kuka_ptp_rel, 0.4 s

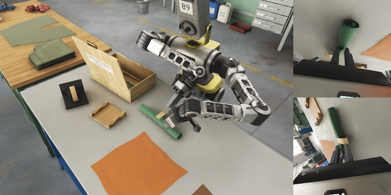R joints 118 -17 -100 100 80 -99 38, 366 101 71, 69 -21 -70, -68 15 -72, 15. L joints 81 52 -71 98 -70 83 -50, 447 154 40, -6 -50 -86, 99 -12 0, 16. Torso joints 229. Base. Camera 1009 524 780, -56 -51 -66, -67 74 0

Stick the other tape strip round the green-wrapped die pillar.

R: PTP_REL {A1 -3.84, A2 9.11, A3 6.51, A4 0.57, A5 4.09, A6 5.44, A7 -5.95}
R: GRIP(16.4)
L: GRIP(15.7)
